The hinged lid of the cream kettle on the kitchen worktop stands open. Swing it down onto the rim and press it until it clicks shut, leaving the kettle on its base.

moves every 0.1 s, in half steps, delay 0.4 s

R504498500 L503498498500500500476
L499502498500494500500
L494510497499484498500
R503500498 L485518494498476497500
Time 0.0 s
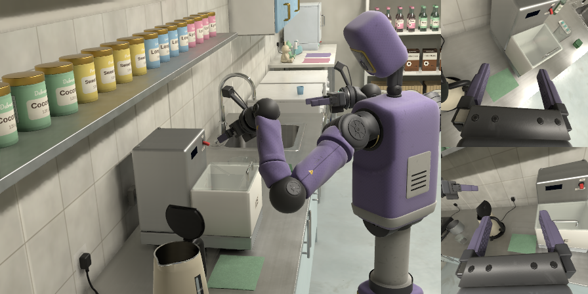C518 R563602660400508495496516599068e642644670 L502611615453550573576481562068e533627542

L480524493497468495500
L478526494495464496500
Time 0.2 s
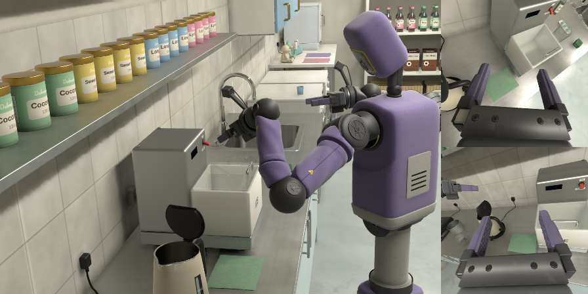C518 R563602660400508495496516599068e642643670 L502611615453550573576481562061e533627542

L479526491495464496500
L479526491497464495500
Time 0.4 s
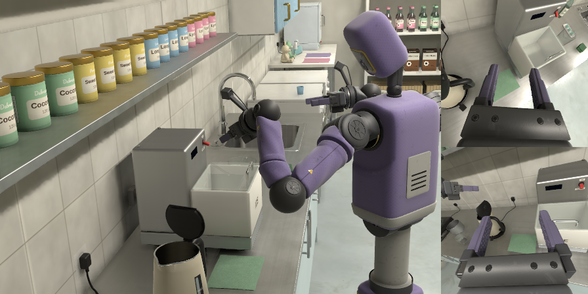C518 R563602660400508495496516599068e642643670 L501612615448551569571481568044e533627542

L479526491497464495500
L481526490495466496500
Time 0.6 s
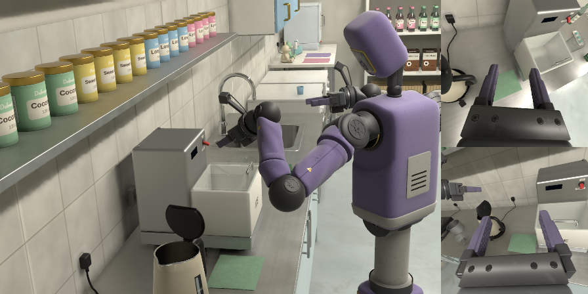C518 R563602660400508495496516599068e642644670 L497616614439553558558480579044e532625542

L482524489495466496500
L482524489497464495500
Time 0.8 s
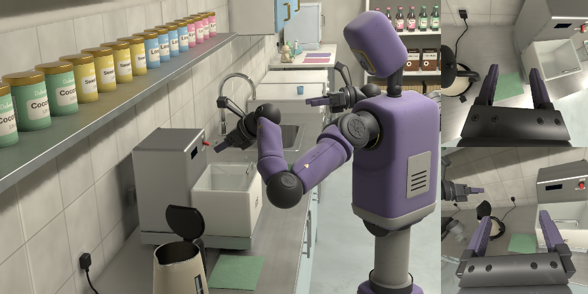C518 R563602660400508495496516599068e642644670 L495619613434555551550481585044e531624543

L482526489497464495500
L482524489497464495500
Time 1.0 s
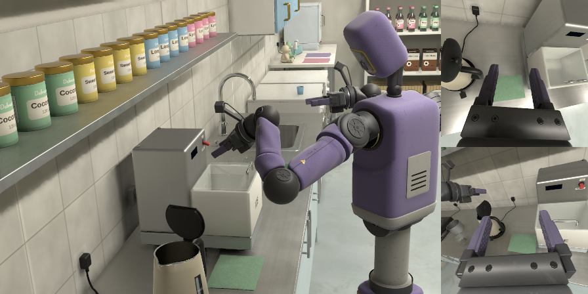C518 R563602660400508495496516599068e642644670 L491622612428557539534481592044e529620544

L484524488495464496500
L486524487494464494500
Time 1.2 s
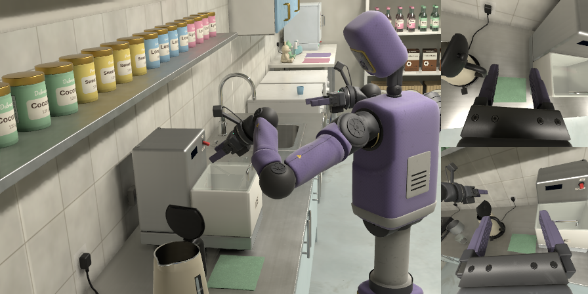C518 R563602660400508495496516599068e642644670 L489625611424559528521482596044e527617546

L486524487497464495500
L486522487497466495500
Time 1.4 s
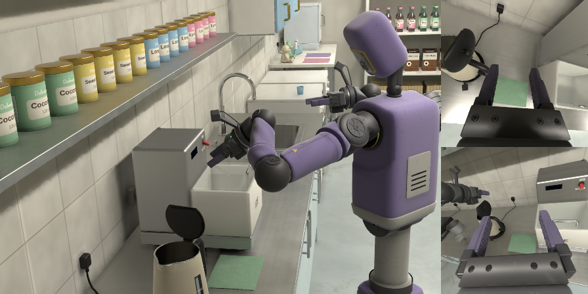C518 R563602660400508495496516599068e642644670 L487628611423561519511482598044e525615547

L488522486497466495500
L489522488497464495500
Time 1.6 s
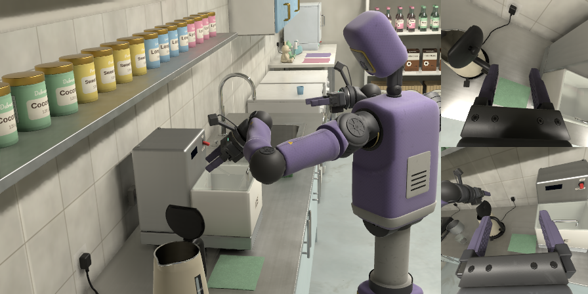C518 R563602660400508495496516599068e642644670 L484631609422563504493485599044e522609551

L490522487497464495500
L490522487497466495500
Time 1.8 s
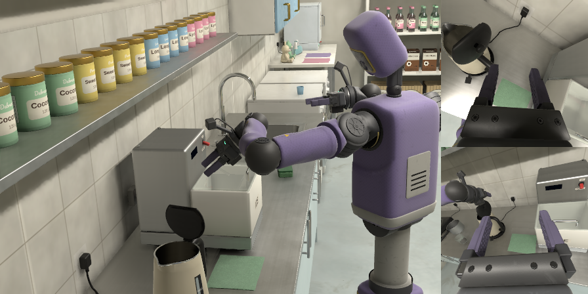C518 R563602660400508495496516599068e642644670 L483634608423564496483485597044e521606553

L489520485497466495500
L491520484496464493500e493470552
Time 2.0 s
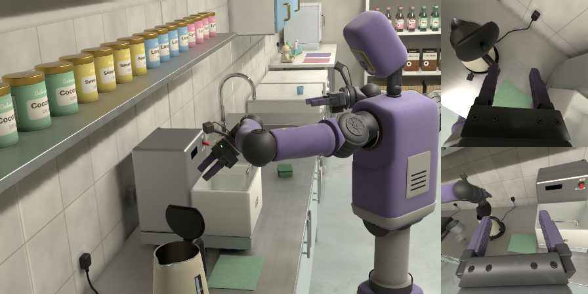C518 R563602660400508495496516599068e642644670 L480637607427566482466488593044e518600559

L493520483496464493500e495470553
L493520483495464496500e497476552
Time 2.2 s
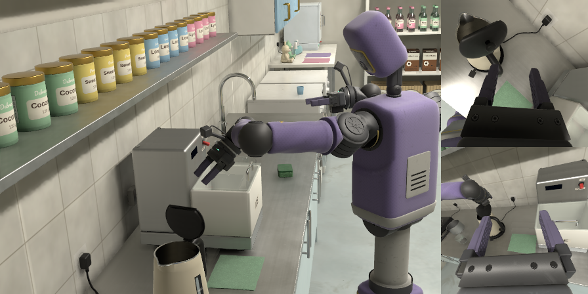C518 R563602660400508495496516599068e642644670 L479639606430566474457489589044e517598561

L496520484495466496500e497486552
L497516483497466495500e500488548
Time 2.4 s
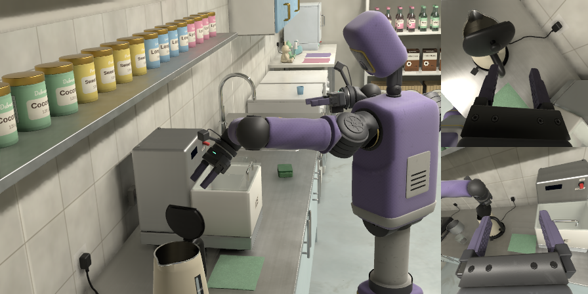C518 R563602660400508495496516599068e642644670 L477643604438568462442492581044e516594569

L499514482497466495500e500496548
L501510486498468497500e500500546
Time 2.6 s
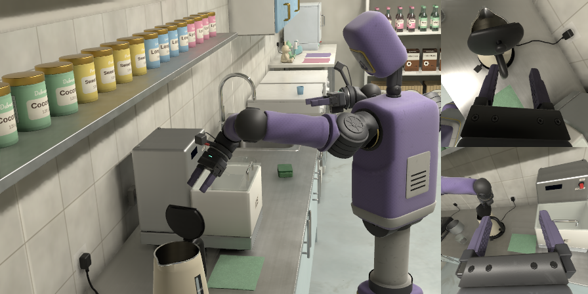C518 R563602660400508495496516599068e642644670 L476644602443568454433494574044e516592571

L503506489498474497500e501502538
L505502493499484498500
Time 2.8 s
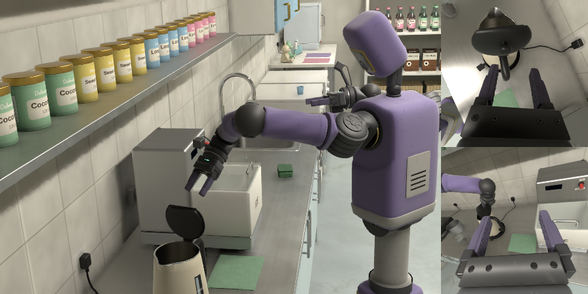C518 R563602660400508495496516599068e642644670 L475647600453569444422497562044e516590579

hold
hold
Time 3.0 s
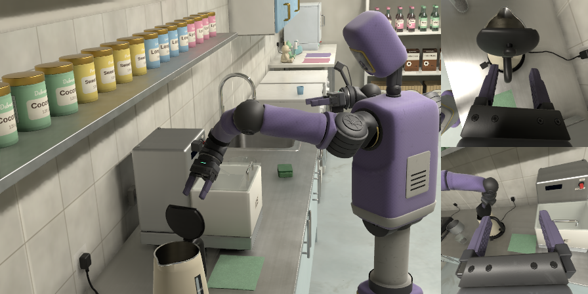C518 R563602660400508495496516599068e642644670 L475649599460568439416499554044e516590581

hold
hold
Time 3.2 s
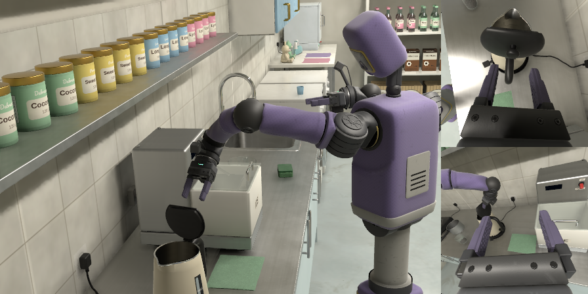C518 R563602660400508495496516599068e642644670 L475649598467569435411500546044e516590585

hold
L508496498
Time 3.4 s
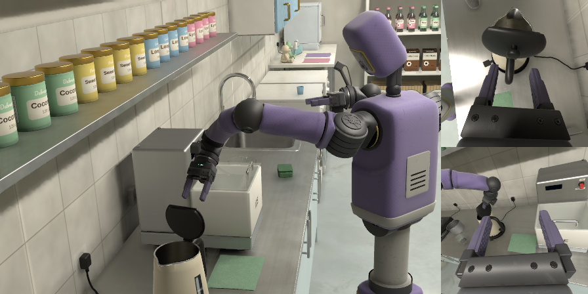C518 R563602660400508495496516599068e642644670 L475649598467569435411500545044e516590585

hold
hold
hold
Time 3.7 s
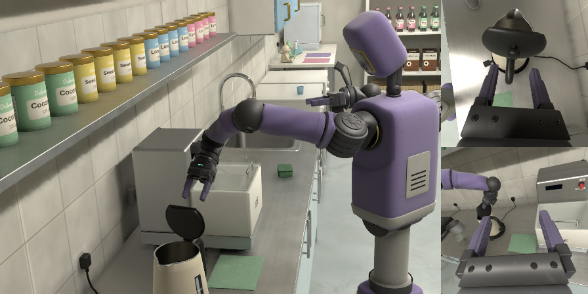C518 R563602660400508495496516599068e642644670 L475649598467569435411500546044e516590585

L497512483
L491526468
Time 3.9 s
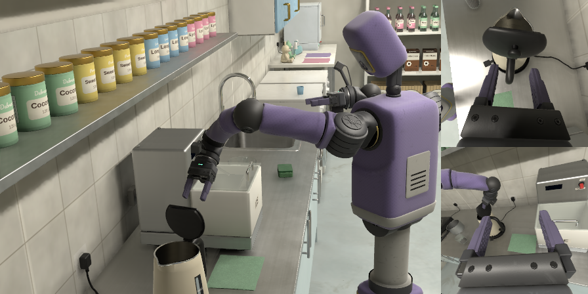C518 R563602660400508495496516599068e642644670 L475649598467569435411500546044e516590585

L488528466499498498500
L490524469
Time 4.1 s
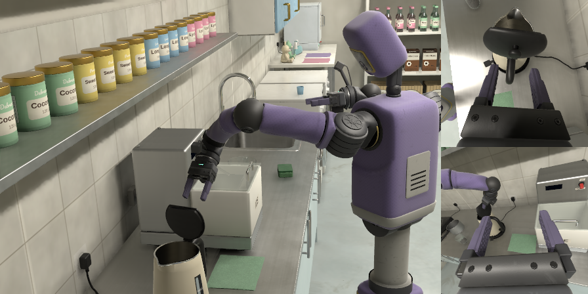C518 R563602660400508495496516599068e642644670 L475649598467569435411500546044e516590585

L494518478498500501500
L499510487
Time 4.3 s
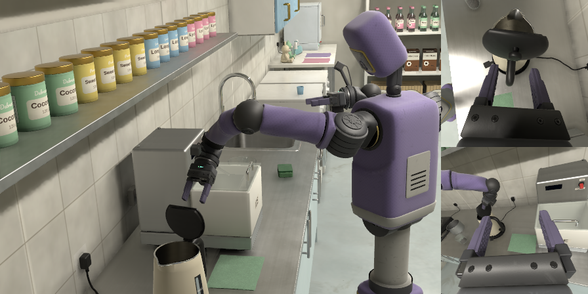C518 R563602660400508495496516599068e642644670 L474652595467569435411500546044e515592583

L503504494
hold
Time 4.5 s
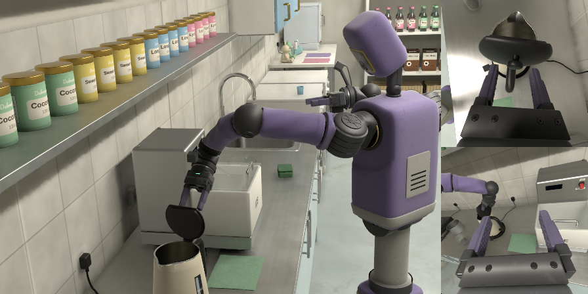C518 R563602659400508495496515599068e642644670 L472655592468569435411501545044e515593583

hold
L503498498500500500478
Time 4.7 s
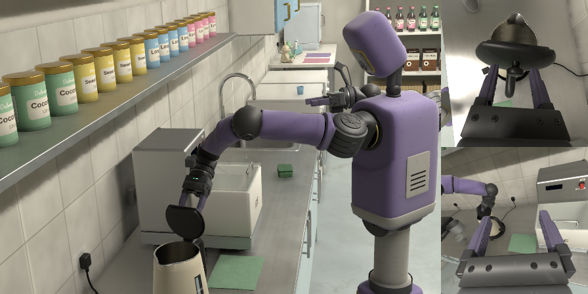C518 R563602659400508495496516599068e642644670 L471657590468568434411501545044e515594582

hold
hold
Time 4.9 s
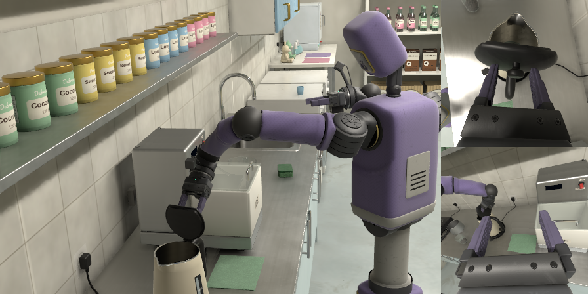C518 R563602660400508495496516599068e642644670 L471657590468568434411501545044e515594582

hold
L505496497500500500497
L502496487501502497500
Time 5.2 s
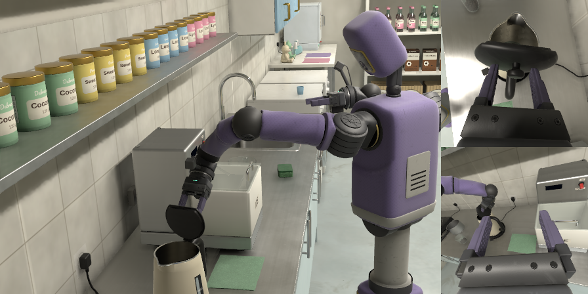C518 R563602660400508495496516599068e642644670 L471657589468568434411501545040e515594582

L496494477499502494500
L491498468495504491500
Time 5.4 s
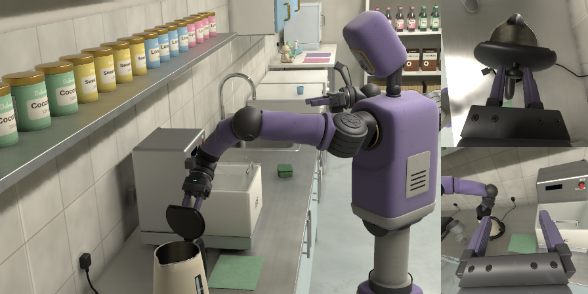C518 R563602660400508495496516599068e642644670 L471657590468568434411501545024e515594582

L488500463494508490500
L488504463497512490500
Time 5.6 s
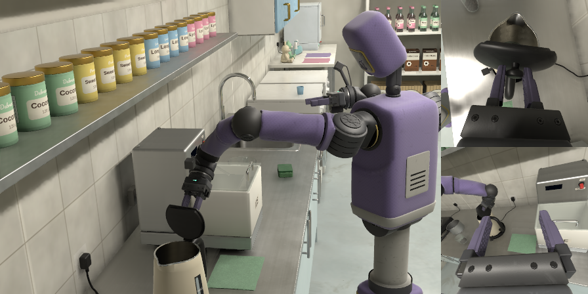C518 R563602660400508495496516599068e642644670 L471657589468568434411502545024e515594582

L488508463498514492500
L489514465497516495500
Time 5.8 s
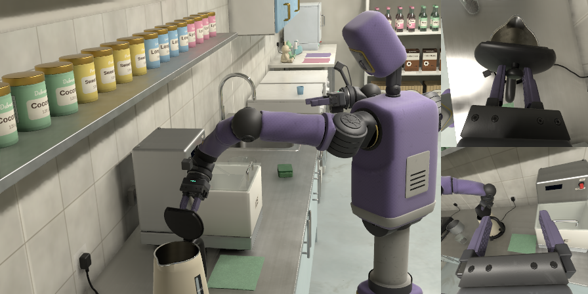C518 R563602660400508495496515599068e642644670 L469657586469569434412505547024e515595579

L489518467499518498500
L490520469503518501500
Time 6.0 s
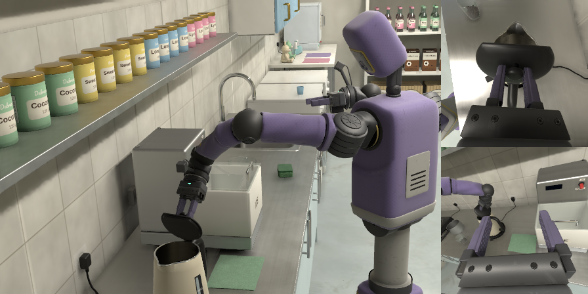C518 R563602660400508495496516599068e642644670 L468658583470569434413509549024e515595578

L492524473504518503500
L494528476505518504500
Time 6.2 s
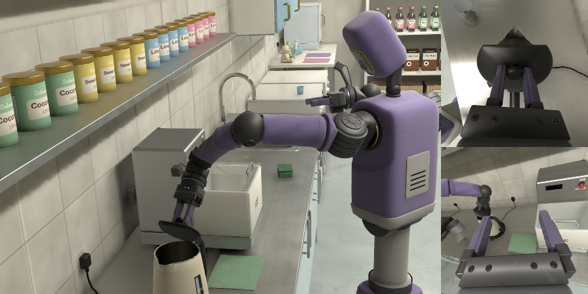C518 R563602659400508494496516599068e642644670 L465660578467569436418512555024e515596574

L495528480507518508500
L498524485508516509500
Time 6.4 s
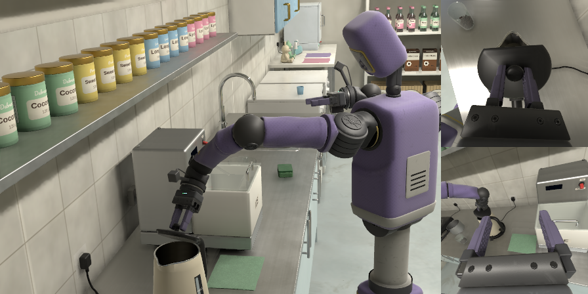C518 R563602659400508494496516599068e642644670 L464662576464570438421511560024e515597572

L500520488507510508490
L502516492
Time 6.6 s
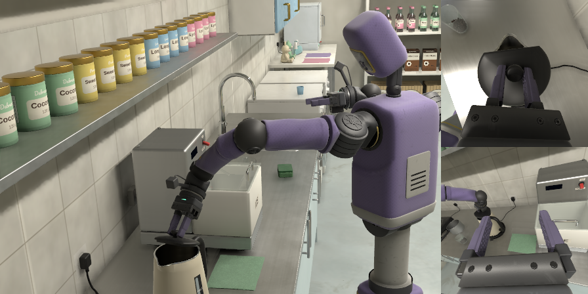C518 R563602660400508495496516599068e642644670 L463665573458570442425509565024e515598569

L503514494500502500500
L502514495
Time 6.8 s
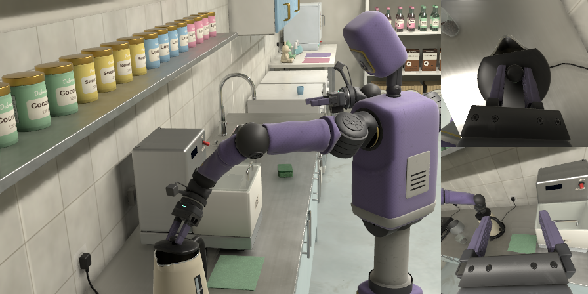C518 R563602660400508495496516599068e642644670 L461669571451571449430503571024e517601563

hold
L504510495
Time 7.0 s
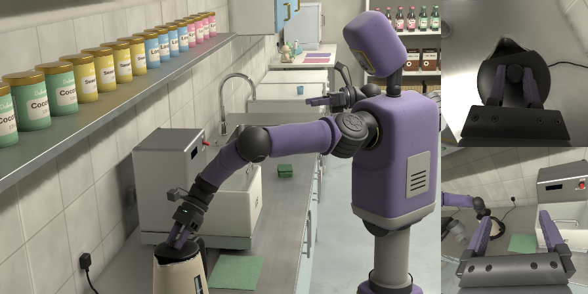C518 R563602660400508495496516599068e642644670 L461671571449570451431501573023e517602563

hold
hold
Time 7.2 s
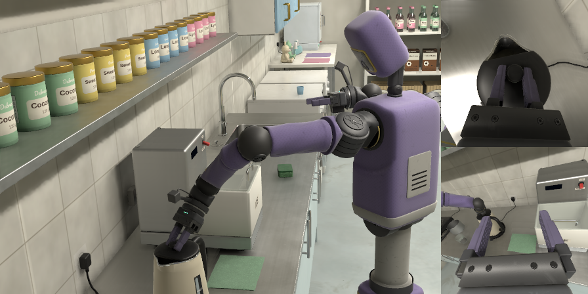C518 R563602660400508495496516599068e642644670 L461671571448570451432500573023e516602563

hold
L507502496501500497510
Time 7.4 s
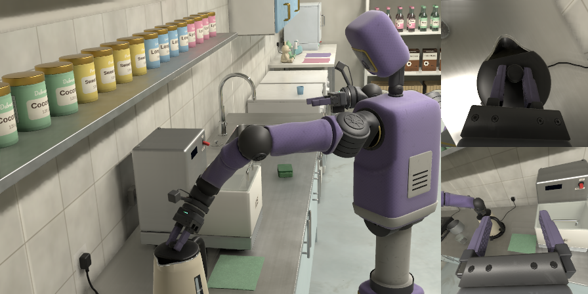C518 R563602660400508494496516599068e642644670 L461671571448569451432500573023e516602564

L507496496501500497505
L507494496
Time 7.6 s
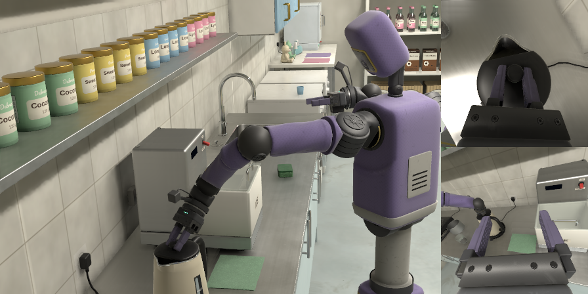C518 R563602660400508494496516599068e642644670 L461671571448570451432500573023e516602564

L508490498
L513472502e505490493
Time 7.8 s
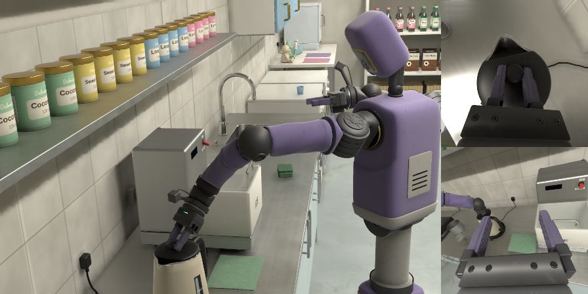C518 R563602660400508495496516599068e642644670 L461671571448570451432500573023e516602564

L517454506500500500540e509496479
L523440512e515516466
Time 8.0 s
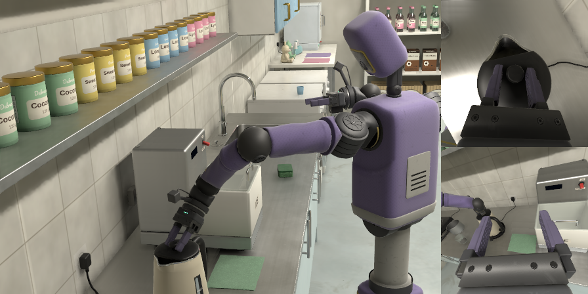C518 R562602660400508495496516599068e642644670 L461671570448570451432501573033e517602563

L530434520e518552458
L532434521e515552473
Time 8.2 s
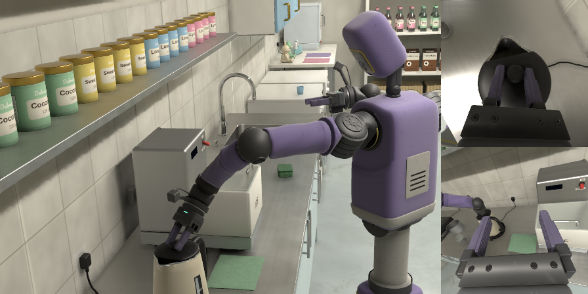C518 R562602659400508495496516599068e642644670 L461670571449570451432501573028e517602562

L530436517
L526446513
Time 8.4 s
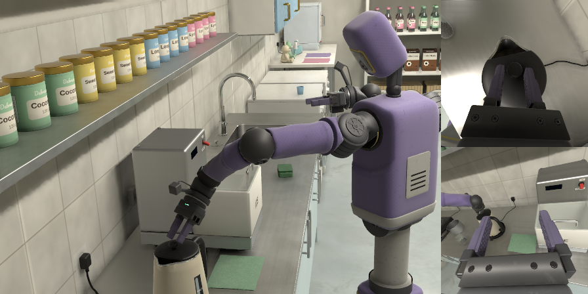C518 R563602660400508494496516599068e642643670 L464663573449570451432501573035e519603556

L521462509
L513478502
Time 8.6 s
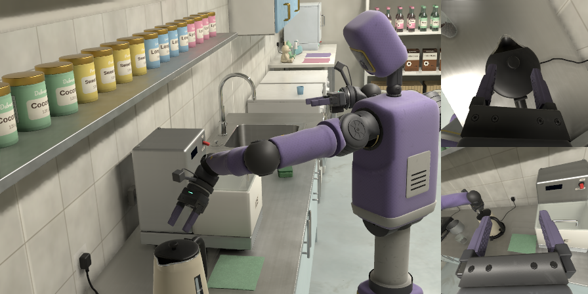C518 R563602659400508494496516599068e642644670 L467656576449571451432501573064e521610553

hold
hold
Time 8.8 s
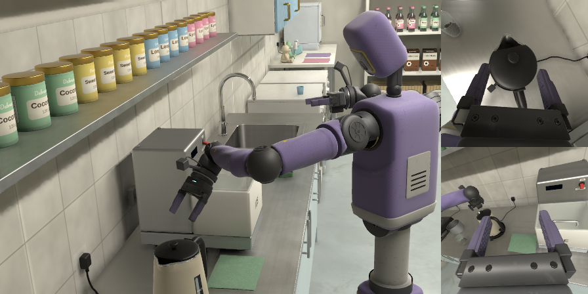C518 R563602660400508495496516599068e642644670 L469650578449571451432501573068e521611552

L505498497
hold
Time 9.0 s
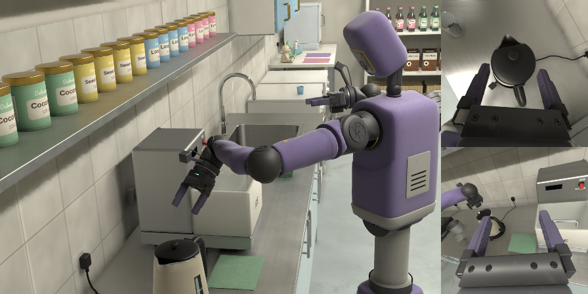C518 R563602660400508495496516599068e642644670 L470648579449570451432501573068e521611552

hold
hold
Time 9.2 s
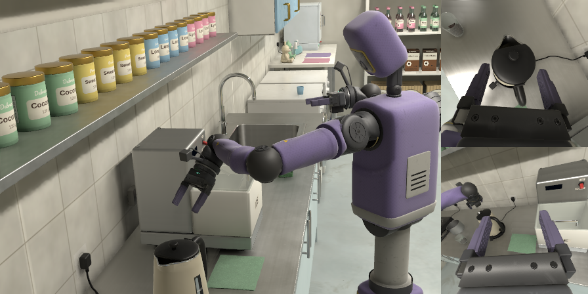C518 R563602660400508495496516599068e642644670 L470648579449570451432501573068e521611552

hold
hold
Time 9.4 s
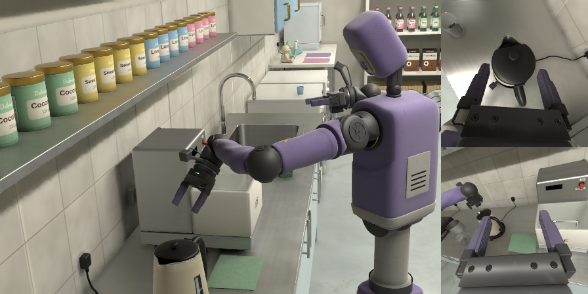C518 R563602659400508495496516599068e642644670 L470647579449570451432501573068e521611552

hold
hold
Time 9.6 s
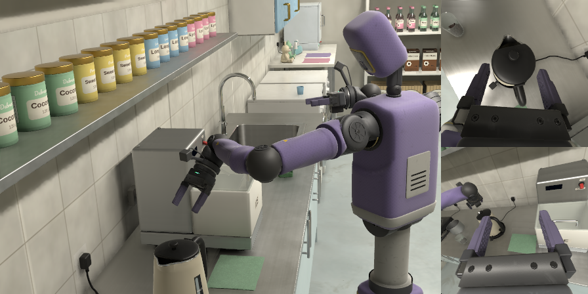C518 R563602660400508495496516599068e642644670 L470647579449570451432501573068e521611552

hold
hold
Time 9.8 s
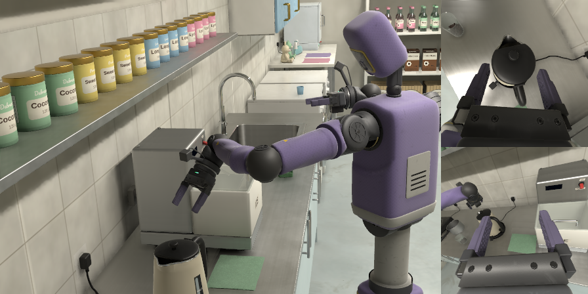C518 R563602660400508495496516599068e642644670 L470647579449570451432501573068e521611552

hold
hold
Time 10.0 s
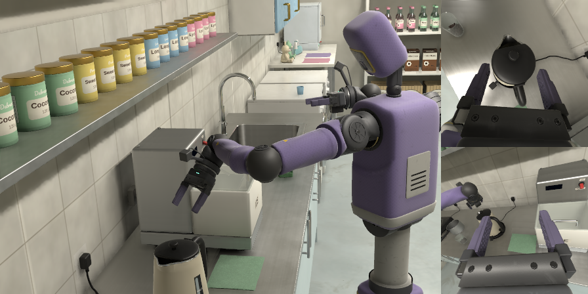C518 R563602660400508495496516599068e642644670 L470648579449570451432501573068e521611552

hold
hold
